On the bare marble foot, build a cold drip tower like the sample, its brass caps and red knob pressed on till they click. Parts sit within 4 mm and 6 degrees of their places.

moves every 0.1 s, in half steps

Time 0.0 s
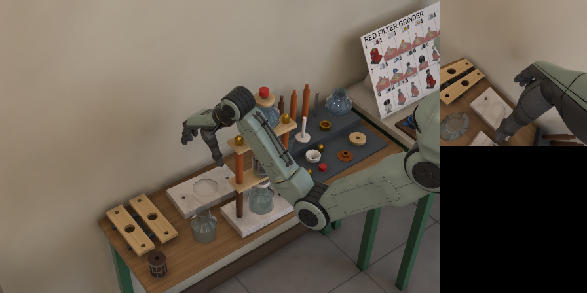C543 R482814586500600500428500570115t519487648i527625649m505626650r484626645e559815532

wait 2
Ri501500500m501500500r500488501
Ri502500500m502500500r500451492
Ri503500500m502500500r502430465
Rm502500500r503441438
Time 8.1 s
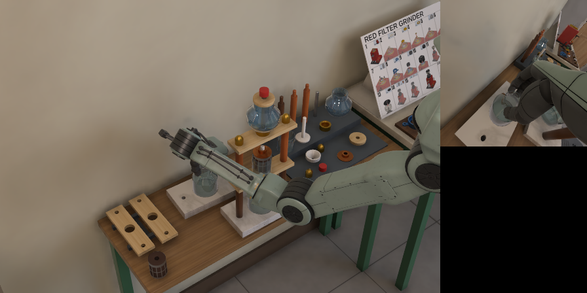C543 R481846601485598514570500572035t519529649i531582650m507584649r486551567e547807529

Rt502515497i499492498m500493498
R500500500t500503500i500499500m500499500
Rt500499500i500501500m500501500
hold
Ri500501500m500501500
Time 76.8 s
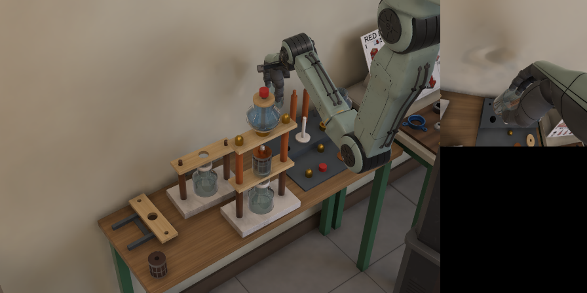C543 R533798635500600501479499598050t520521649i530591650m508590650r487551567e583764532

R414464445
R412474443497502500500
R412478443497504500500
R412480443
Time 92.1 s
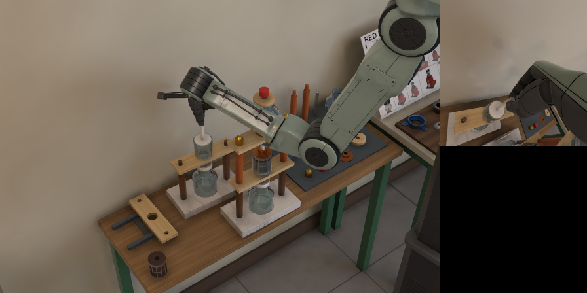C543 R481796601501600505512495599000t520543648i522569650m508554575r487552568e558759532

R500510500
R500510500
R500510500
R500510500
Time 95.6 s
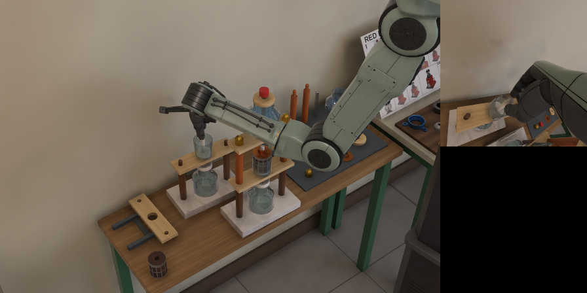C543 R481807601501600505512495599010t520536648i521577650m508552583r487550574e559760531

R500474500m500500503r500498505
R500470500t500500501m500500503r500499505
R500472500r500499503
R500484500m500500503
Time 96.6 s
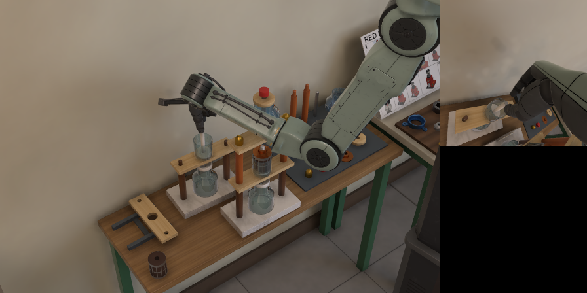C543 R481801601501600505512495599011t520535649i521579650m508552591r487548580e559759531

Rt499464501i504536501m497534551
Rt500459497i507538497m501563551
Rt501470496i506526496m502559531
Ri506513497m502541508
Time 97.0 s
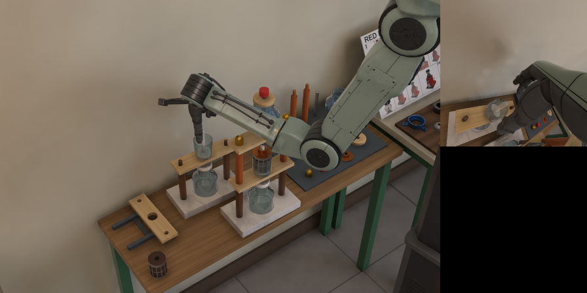C543 R481801601501600505512495599103t519492649i527622650m507607650r487548580e559759531

Rm501519500
hold
Rm500503500
R500496500500498500500t500505501i500499500m500498500
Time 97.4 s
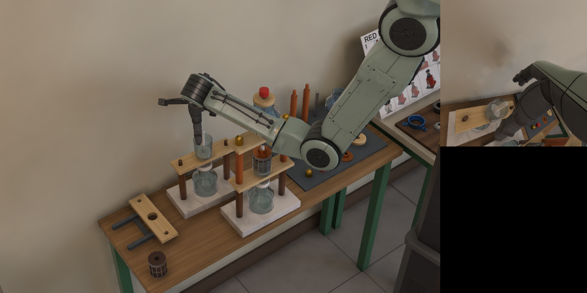C543 R481801601501600505512495599115t520487648i531624650m508626650r487548580e559759531

R498474493500492500500t500508501i500496500m500494500
R493452482500484500500t500511501i500493500m500491500
R483472457498474499500t500511500i500493499m500489500
R474512432498466499500t499511500m500489500
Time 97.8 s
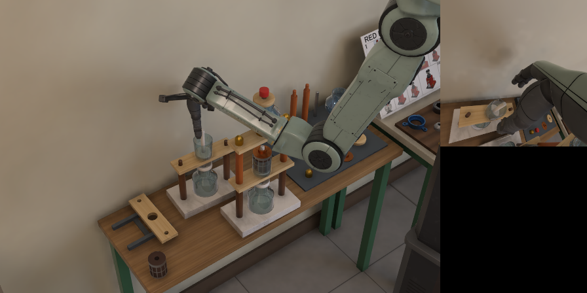C543 R479795596500600505499495600097t520499649i530614651m508616650r487548580e560760530

R470538427498464499500t499510500i501494499m500489500
R472546434497464500500t500510500i501492500m500489500
R473548439497464500500t500511500i500490500m500489500
R476548442497464500500t500509500i500489500m500489500
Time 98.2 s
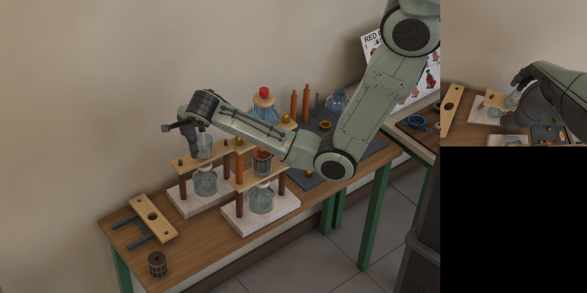C543 R473804581500600504472496596072t519512649i531605650m508602650r487548580e566762524

R476548442497462500500t500502500i500489500m500495500
R478548440497462500500t500502500i500496500m500496500
R474548438497464500500t500497500m500500501
R472554434497464500500t500503500i500499500m500497500r500500499
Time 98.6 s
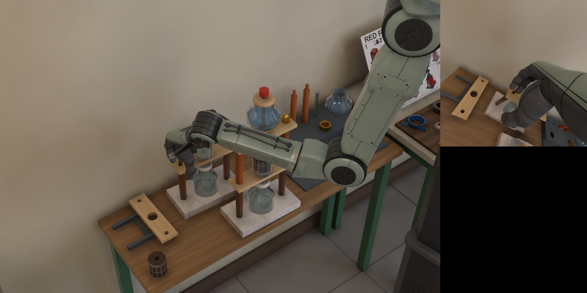C543 R468813570500600503449498586061t519516649i531596650m508596650r487548580e571764521

R470558427497466500500t500499500i500499500m500499500r500501500
R468560423497468500500r500501500
R466562422497480500500t500505499i500497499m500497499r500500499
R465564421t500501500i500499500m500499500r500499500
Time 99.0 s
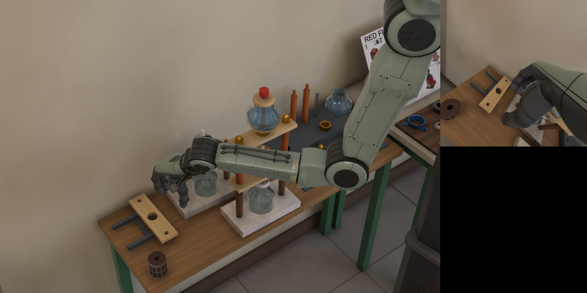C543 R462826553501600501429499571060t519516649i531596650m508595650r487549580e570763519

R466564419499498502500t500502500i500499500m500499500
R468562420m500501500r500500501
R466562422m500501500
R468564426
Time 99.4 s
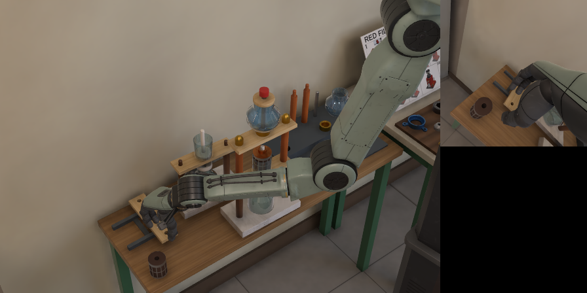C543 R453842533500600501428499569057t519518649i531594650m508594650r487548580e560761516

R478560446
R489552472
R497532490
hold
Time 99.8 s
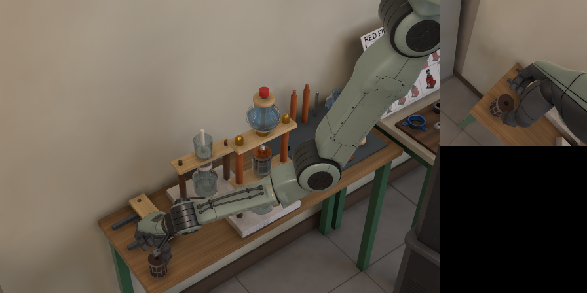C543 R450853525500600501428500570057t519518649i531594650m508594650r487548580e552758513

hold
hold
hold
R499516502
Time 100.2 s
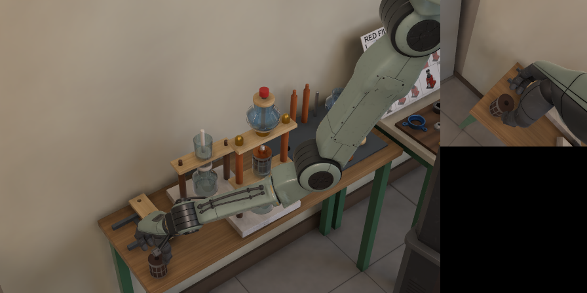C543 R450853525500600501428499569057t519518649i531594650m508594650r487548580e552758513

R499530502497502500500
R498532499
R498526499
R500514500
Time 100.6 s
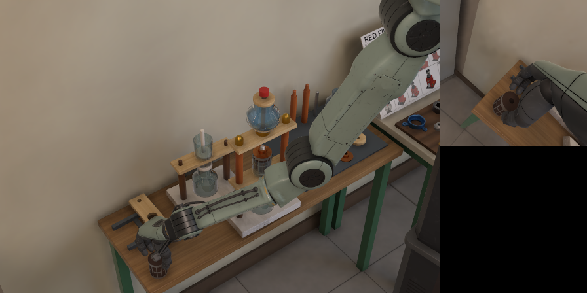C543 R450860525500600500429500570057t519518649i531594650m508594650r487548580e546755513

hold
hold
hold
R500500500
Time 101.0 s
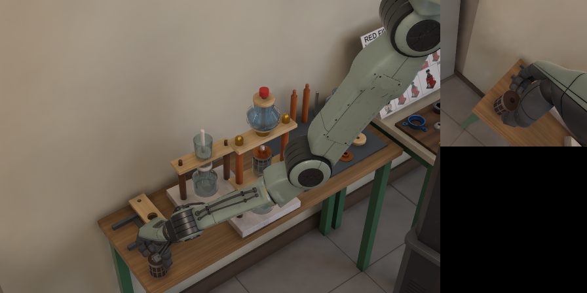C543 R450860525500600500429500570057t519518649i531594650m508594650r487548580e546755513

Rt500503500i500497500m500497500
Rt500505500i500495500m500495500
Ri500495500
Rt500504500i500495500m500495500
Rt500504500i500495500m500495500
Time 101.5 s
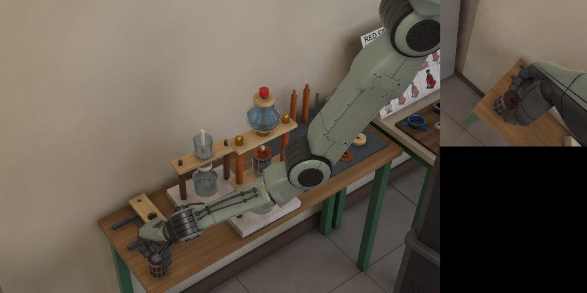C543 R450860525500600500429500570048t520522649i531589650m508589650r487548580e546755513

Rt500504500i500495500m500495500
Rt500501500i500499500m500499500
Rt500506499i500498499m500498499r500500499
Rt501513498i499495499m500496499r500500496
Rt501516497i499493499m500493498
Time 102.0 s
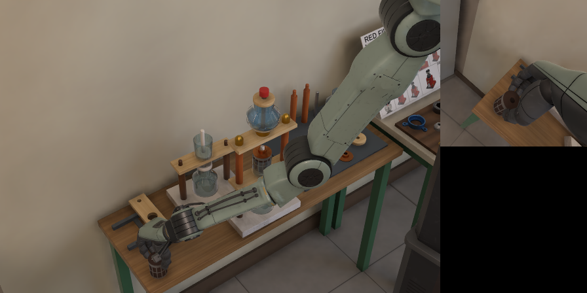C543 R450860525500600500429500570043t519524649i531586650m508587650r487548579e546755513

R500486503i499493499r500500496
R502460504500502500500t501516497i499491499m500491498r500500497
R506442512500506500500i499491498r500500497
R514434531500508500500r500500497
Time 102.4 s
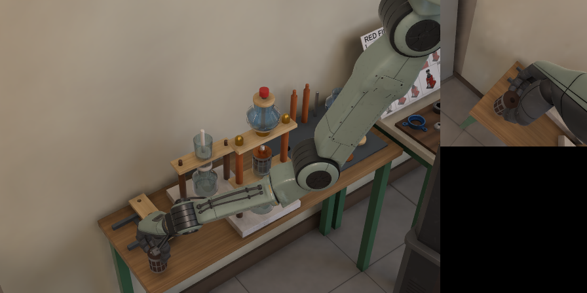C543 R450853527500600500430500572041t519525649i531586650m508586650r487548574e552758513

R522434550500510500500r500501497
R526434562500514500500
R530432570501516498500r500501497
R530430573501518498500
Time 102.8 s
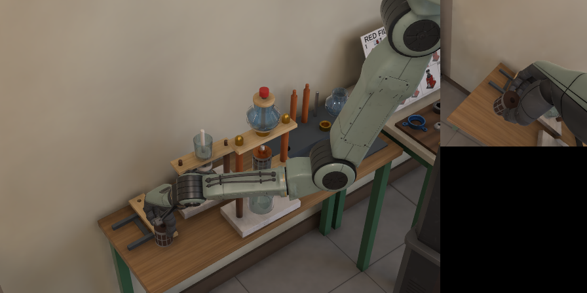C543 R456837539499600499437500578041t519525649i531585650m508586650r487549571e563762517

R532428574501518498500
R532428574501518498500r500501498
R530430576501520498500
R529430575501520498500
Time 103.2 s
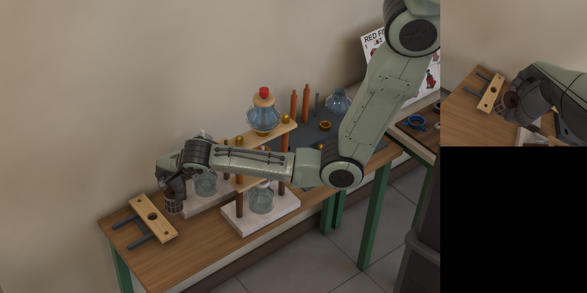C543 R463822556499600500449500586041t519525649i531585650m508586650r487551568e567763519

R529428575501520498500
R530428576501522498500
R530428576503522500500
R529430575503520500500
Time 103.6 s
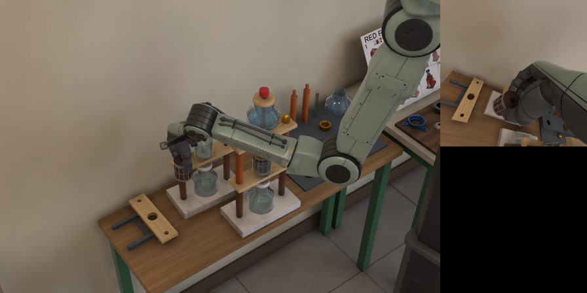C543 R469808570499600500461500592041t519525649i531585650m508586650r487551568e567763523

R529430575501518498500
R530428576501518498500
R530428576501518498500
R532440577500516500500
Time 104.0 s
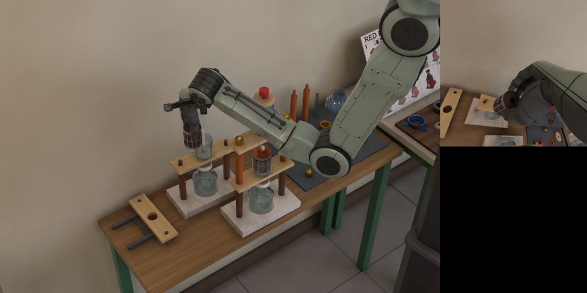C543 R476790588499600500476500597041t519525649i531585650m508586650r487551568e563761528

R531454579500514500500
R522492557501510498500
R511530528501508498500
R504534508
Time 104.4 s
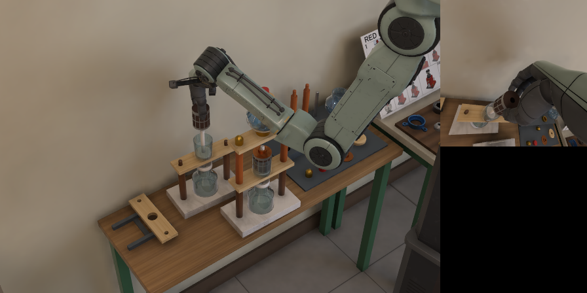C543 R481788601499600500484500599041t519525649i531585650m508586650r487551568e561760532

R500514500
hold
hold
hold
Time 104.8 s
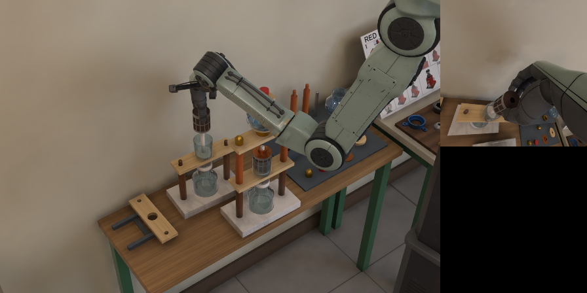C543 R481789601500600500485500599041t519525649i531585650m508586650r487551568e562760532

R499500502
R499502504501500498500
R500506503
R500510500
